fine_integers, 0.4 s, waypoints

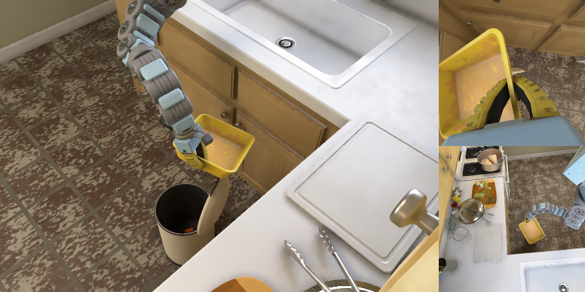R 391 -196 804, 32 10 -94, 40 -91 4, 1. Camera 946 -640 1778, -46 43 -78, 69 73 -1
39144,-19600,80386,-29994,-6415,-5289,65

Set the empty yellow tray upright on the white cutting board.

49366,-16955,91312,-27164,-4860,-9067,7
